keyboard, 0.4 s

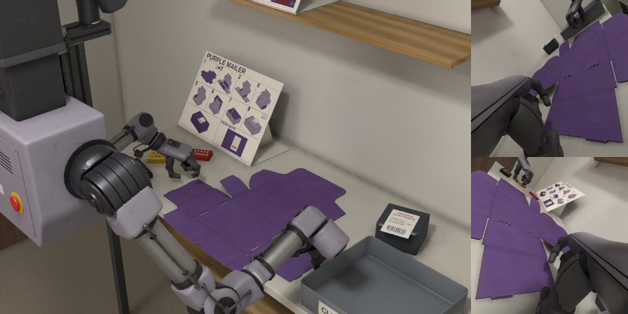R 184 1077 1350, 4 97 26, -13 -25 96, 26, tips 15 18 109, 23 74 110, 5 43 74, -11 40 66, -27 38 60. L -172 1077 1752, 27 96 1, -94 26 24, 25, tips 16 -18 109, 23 -74 109, 5 -43 75, -11 -40 66, -27 -38 59. Base. Camera 1872, -1 50 87, 100 2 0

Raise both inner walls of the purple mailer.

R> a2 f24 w1 L> a1 f24 w1 x1
